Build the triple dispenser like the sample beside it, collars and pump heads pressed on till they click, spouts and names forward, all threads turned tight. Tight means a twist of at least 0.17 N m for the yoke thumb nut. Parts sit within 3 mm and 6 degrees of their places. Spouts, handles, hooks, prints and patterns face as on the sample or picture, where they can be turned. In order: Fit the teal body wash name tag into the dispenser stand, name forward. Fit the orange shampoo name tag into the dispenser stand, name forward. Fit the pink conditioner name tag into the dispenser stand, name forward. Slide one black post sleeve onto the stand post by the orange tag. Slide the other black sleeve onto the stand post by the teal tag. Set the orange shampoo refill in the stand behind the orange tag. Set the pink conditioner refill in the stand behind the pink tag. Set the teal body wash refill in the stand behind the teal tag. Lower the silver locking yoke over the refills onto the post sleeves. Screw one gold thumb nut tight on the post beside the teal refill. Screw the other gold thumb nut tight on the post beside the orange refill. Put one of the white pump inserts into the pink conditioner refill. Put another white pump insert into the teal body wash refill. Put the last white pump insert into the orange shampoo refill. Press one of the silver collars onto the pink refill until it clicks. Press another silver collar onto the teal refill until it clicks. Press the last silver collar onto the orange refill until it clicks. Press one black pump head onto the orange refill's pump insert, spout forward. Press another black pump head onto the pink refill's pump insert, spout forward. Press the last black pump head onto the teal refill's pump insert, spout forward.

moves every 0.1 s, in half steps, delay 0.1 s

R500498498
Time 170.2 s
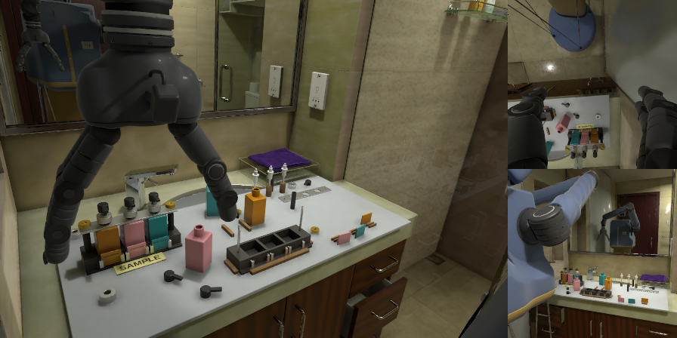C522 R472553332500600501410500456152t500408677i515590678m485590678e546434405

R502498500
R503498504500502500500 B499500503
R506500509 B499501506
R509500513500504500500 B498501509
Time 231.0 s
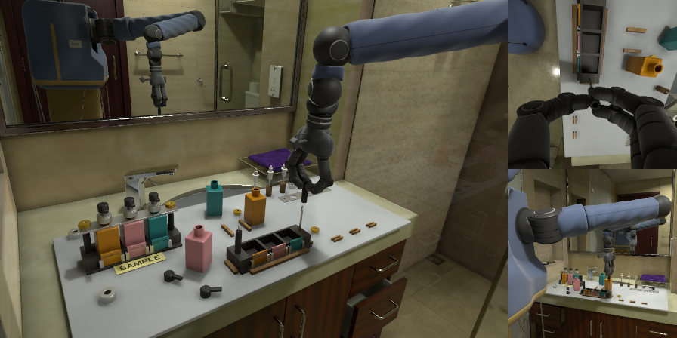C522 R539596453497600508444492582001t500486658i515509659m485510660e645483444

hold
hold
hold
R500502498500500502500
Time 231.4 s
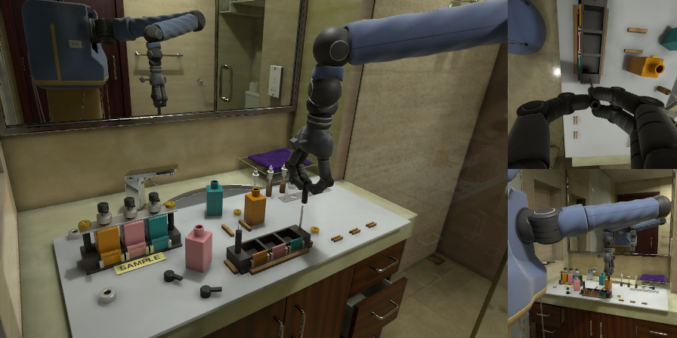C522 R539596453497600507444492583001t500486658i515509659m485510660e646483444

R500508498
R500512498501500504500
R500512498
R501512496500502502500
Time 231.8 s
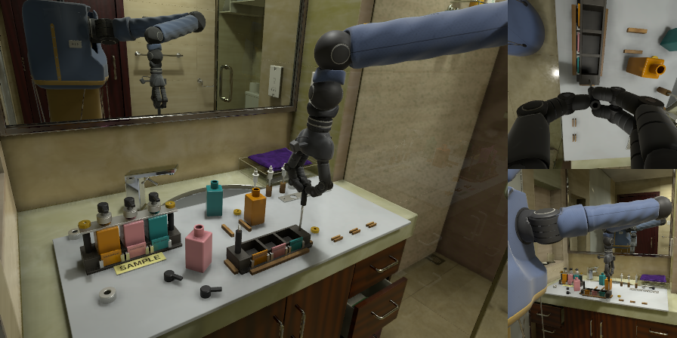C522 R539598453495600507444491583001t500486658i515509659m485510660e647485444

R501508496
R499504496502500502500
hold
hold
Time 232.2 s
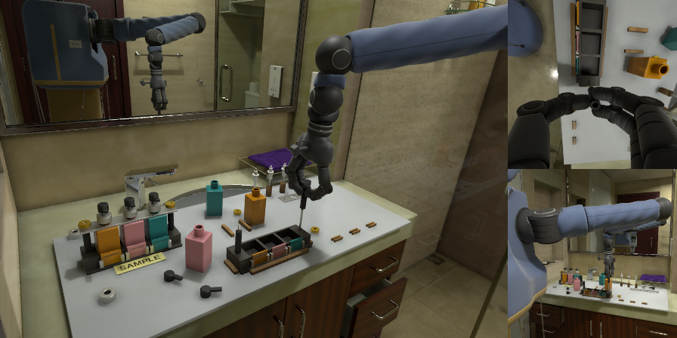C522 R539600453494599508445490583001t500486658i515509659m485510660e647486444

hold
R500506498
R500516498
R499532496
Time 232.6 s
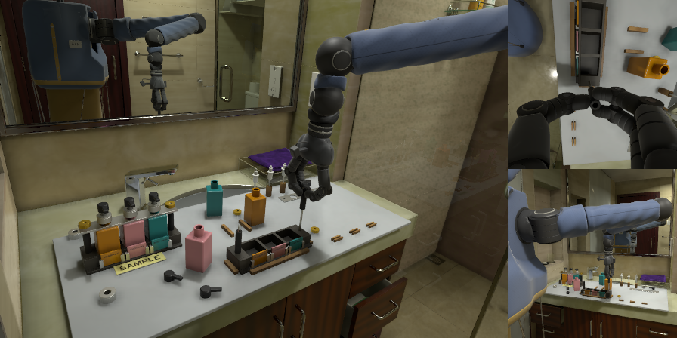C522 R539602453494599508445490583001t500486658i515509659m485510660e647486444

R501544496e495518505
R502550498500502500500e493520506
R500548498e495522505
R499544496e493520504
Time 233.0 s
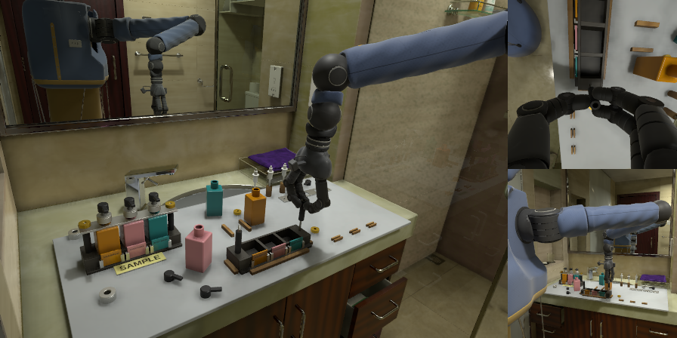C522 R539612453495600508445490583001t500486658i515509659m485510660e645490445

R499534496
R499522496
R499512496
R500504498
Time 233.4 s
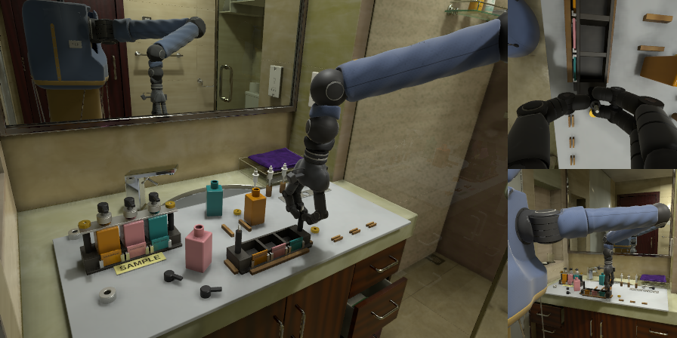C522 R539619453494600508445490583000t500486658i515509659m485510660e643492446

hold
hold
R500498498t500503498i500498499m500497499
R500496498t500500501i500499500m500499500
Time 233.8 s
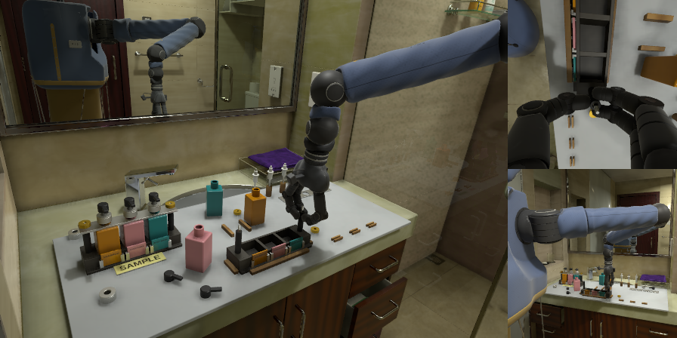C522 R539619453494600508445490583000t500486658i515509659m485510660e643492446

Rt500498500i500502500m500502500
Rt500497500i500503500m500503500
Rt500496499i500504500m500504500
Rt500494500i500508500m500507500
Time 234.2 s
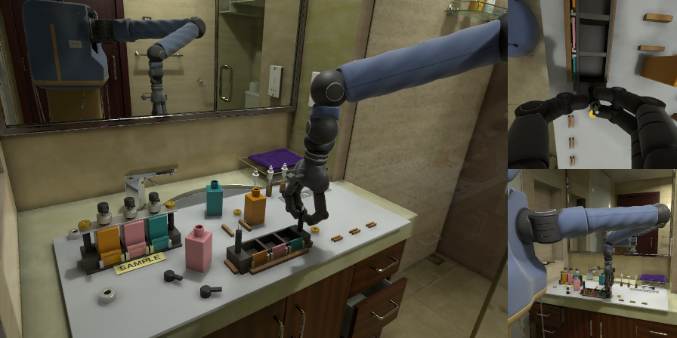C522 R539619453494600508445490583006t500483658i515511659m485513659e644492446

Rt500497500i500509500m500508500
Ri500507501
Ri500502501m500502501
hold
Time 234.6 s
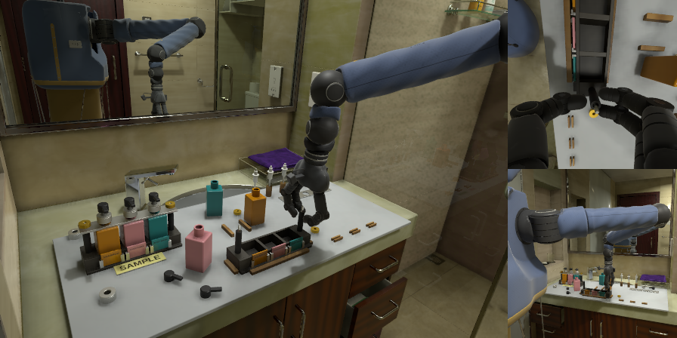C522 R539619453494600508445490583017t500480658i515519660m485520660e644492446

Rm500499500
Rm500499500
hold
hold
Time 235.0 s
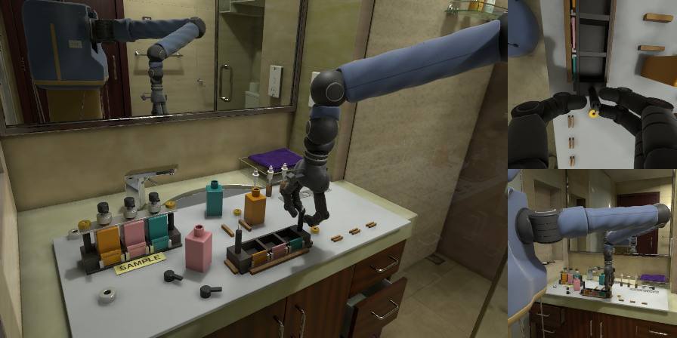C522 R539618453494600508445490583016t500480658i515519660m485519660e644492446

R501478496t500493500i500507500m500507500
R499458496t500485501i500515500m500515500
R499436496t500482507i500523512m500522512
R496428501498500498500t500479517i500519516m500519516e505472495
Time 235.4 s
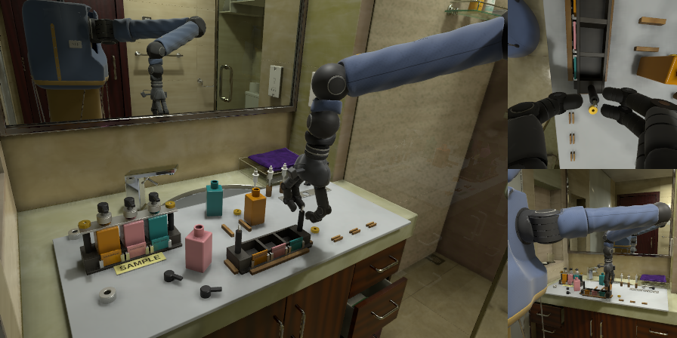C522 R539611453494599508445490583042t500467660i515532663m485532663e645490445

R475444519497502496500t500485516
R448466537495504497500i500507507m500507507
R433488550495504495500m500504503
R426496558495504495500i500503502e408488519
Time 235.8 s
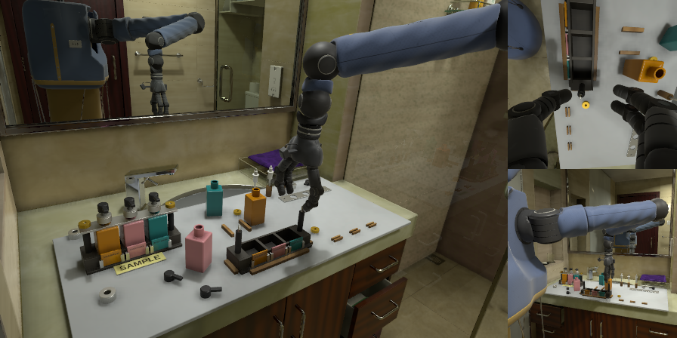C522 R530603460496600505447494585072t500452677i515547677m485547677e635485447

R426502558495504495500t500499500e406492517
R426500556497504496500t500499500e403496514
R429502553497504496500e406504511
R433502550e414506507
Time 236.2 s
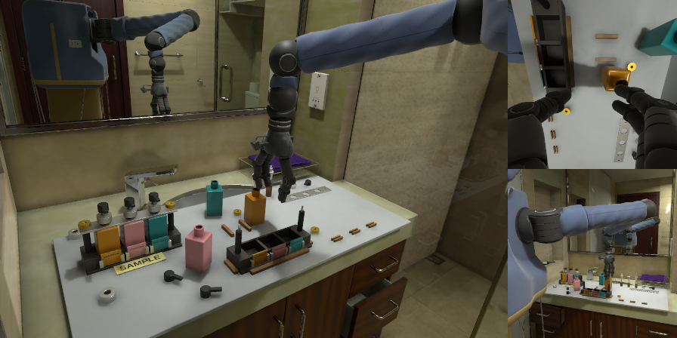C522 R514604472500600501450499586074t500451677i515548678m485548678e615483450

R451500539500502498500
R468498525
R486496509
hold
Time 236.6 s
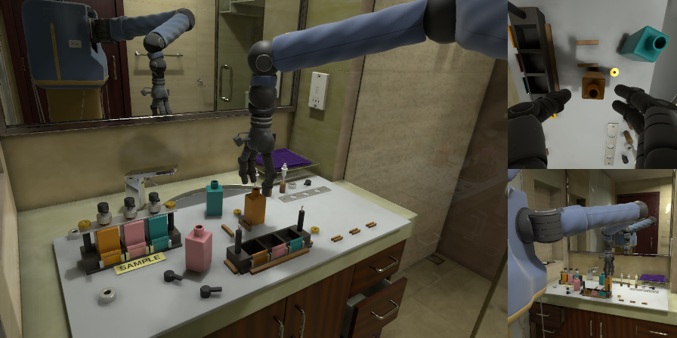C522 R507605479501600500450501587074t500451677i515548678m485548678e605484450

hold
hold
R500512498t500504495i500496496m500495494
R500526498t500505494i500495495m500494493
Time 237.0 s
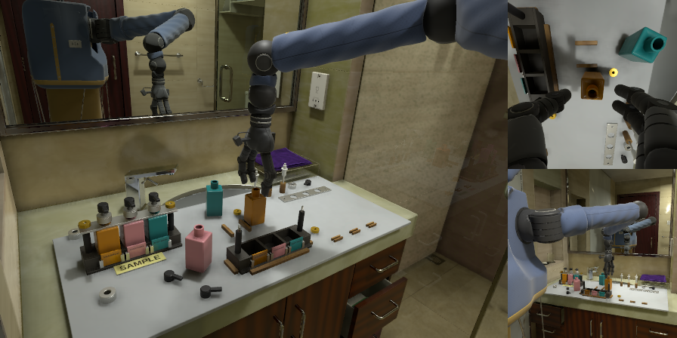C522 R506606479501600500450500587072t500452676i515547677m485546677e605484450

R500540498t500505493i500494493m500495493
R500542498t500505492i500495492m500496492
R501544496t500504493i500496493m500496493e493526504
R499538496t500503494i500496492m500495492e488522502
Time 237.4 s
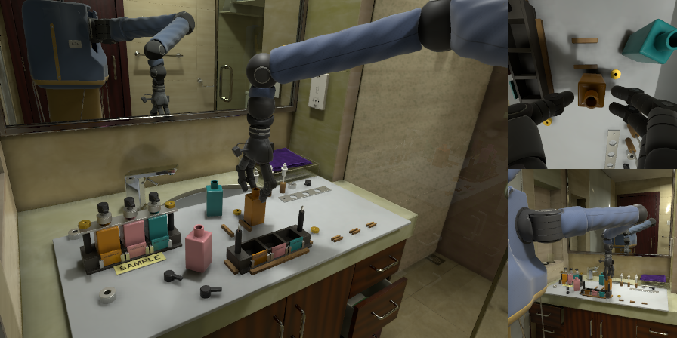C522 R507615479501600500450500587056t500460666i515539668m485538666e603489451

R499526496t500502497i500496493m500495494e490518502
R499518496t500501497i500496494m500495496e492516502
Rt500502497i500496497m500496498
Rt500503496i500496499m500501500
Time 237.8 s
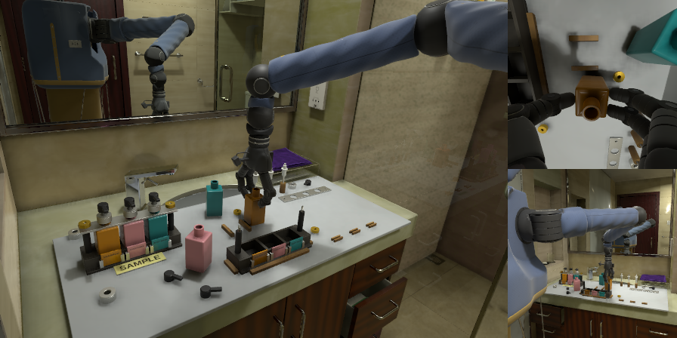C522 R506620479501600500450500587049t500462661i515534660m485533660e602491451

R502496498t500503499i500495500
Rt500500502i500499500m500499500
Rt500503502i500497499m500495499
Rt500508499i500495498m500493498
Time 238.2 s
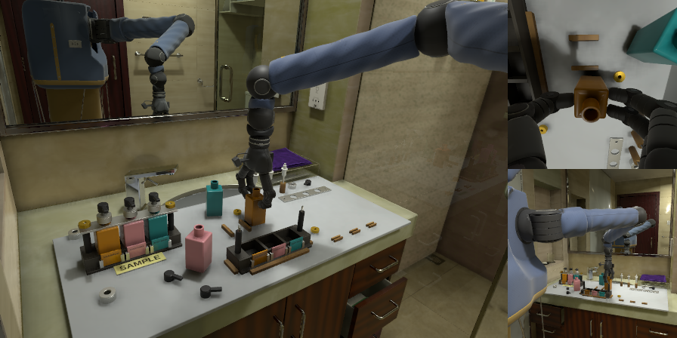C522 R507620479501600500450500587048t500462662i515532660m485532660e602491451

R500486498t500511496i500493497m500492497
R500468498
R498456480500498502500t500510494i500492497m500492497
R498452447m500492498
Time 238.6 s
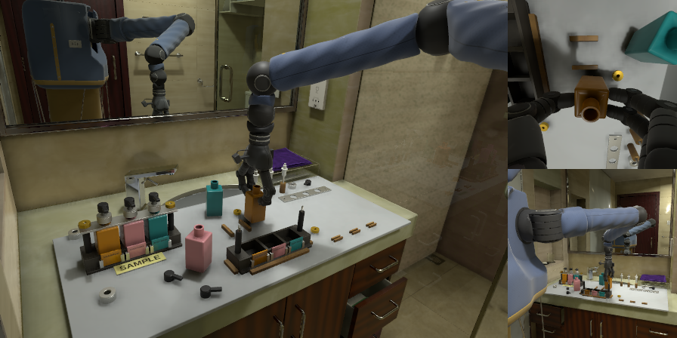C522 R506616478500600500450500586045t500464661i515531660m485531660e604489451

R497458415502496500500e514480497
R494464391502496502500t500510496e514482497
R493472373502494502500e510488498
R494474371502494502500e506492499
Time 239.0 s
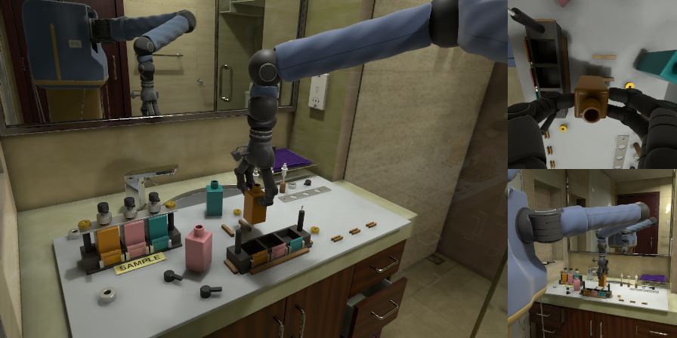C522 R506609457499600503447497585045t500464660i515531660m485531660e608485450

R493480377502494500500e492494500
R495486385500494500500e490494500
R496496409
R499506443498498500500
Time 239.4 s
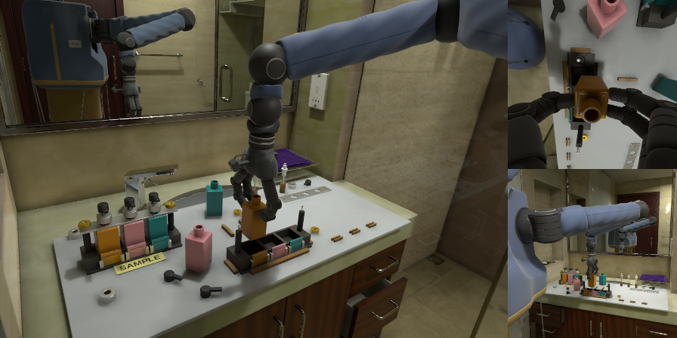C522 R505606434498600505444495583045t500464660i515531660m485531660e606483450

R499508474
R500504490
hold
hold
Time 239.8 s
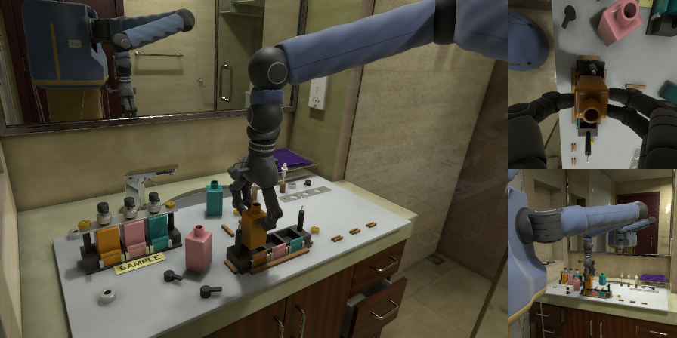C522 R505608431498600504444495582045t500464660i515531660m485531660e605485450

hold
R498504498500500498500
R496514499501500496500
R498522498
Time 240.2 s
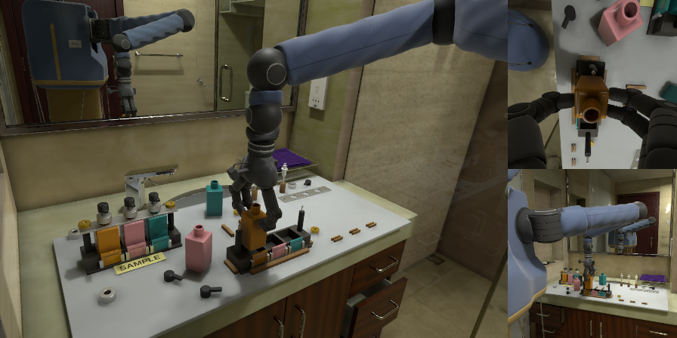C522 R504610431499600504444496582045t500464660i515531660m485531660e603485450

R498526498
R502528498
R502526498e494514501
R500520498
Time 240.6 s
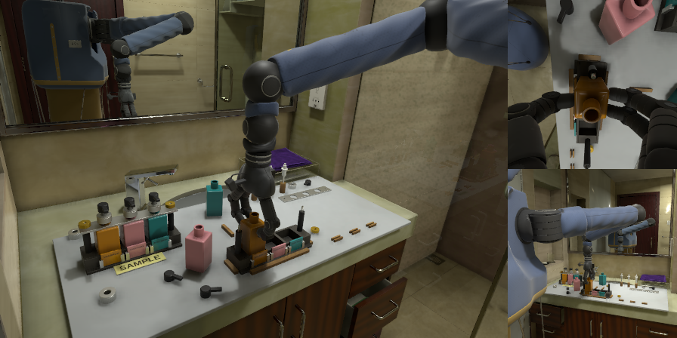C522 R505617431500600504443497582045t500464660i515531660m485531660e601489451

R499512496
hold
hold
R500498498
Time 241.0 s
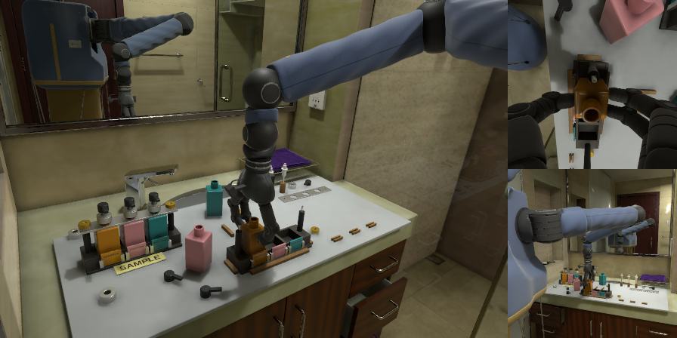C522 R504618431500600504443496582045t500464660i515531660m485531660e601489451

hold
Rt500507497i500494498m500494498
Rt500502499i500498499m500498499
Rt500500501i500501500m500501500
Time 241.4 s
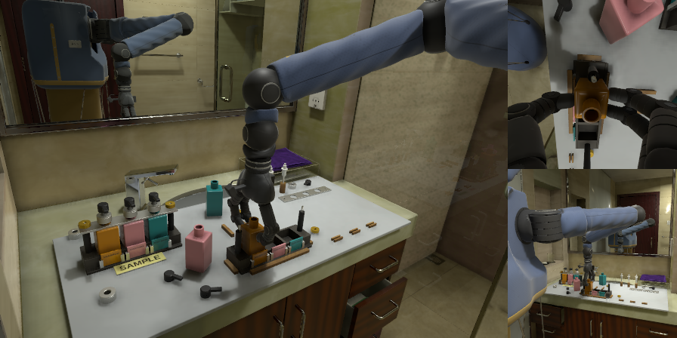C522 R504618431500600504443496582046t500463660i515531660m485531660e600489451

Rt500499502i500502500m500502500
Rt500497506i500503502m500503502
Rt500497506i500503502m500503502
Ri500503502
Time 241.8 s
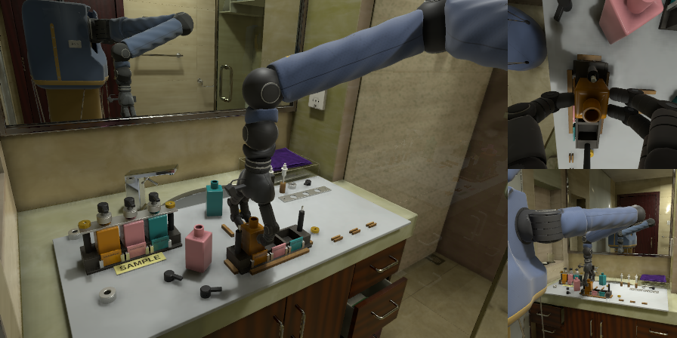C522 R504619431500600504444496582052t500460665i515535661m485535661e600490451

Rt500501499i500503504m500503504
Rt500501498
hold
hold
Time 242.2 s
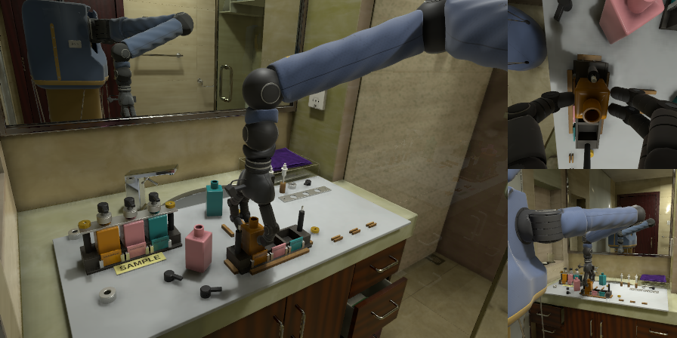C522 R504619431500600504443496582055t500461665i515538665m485538665e600490451

hold
R500476498t500496507i500508512m500508512
R500452498500498500500t500490512i500506511m500506511
R499420496500492500500
